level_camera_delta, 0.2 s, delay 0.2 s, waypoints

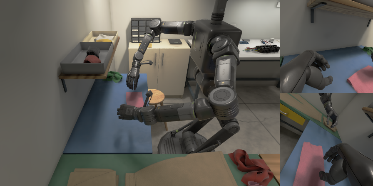R -36 642 1057, -6 97 -24, -24 -25 -94, 35, tips 15 22 124, 21 72 125, 4 72 125, -12 73 122, -28 75 109. L -70 607 753, -7 68 73, 97 20 -10, 23, tips 15 -28 124, 21 -65 125, 4 -66 125, -13 -66 121, -28 -68 109. Base. Camera 1538, 0 55 84, 100 0 0

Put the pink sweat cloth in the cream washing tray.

R501512485507488499502t500500500i500500500m500500500r500501500l500501500 L499500500t500500500i500501500m500501500r500501500l500501500 B500500500
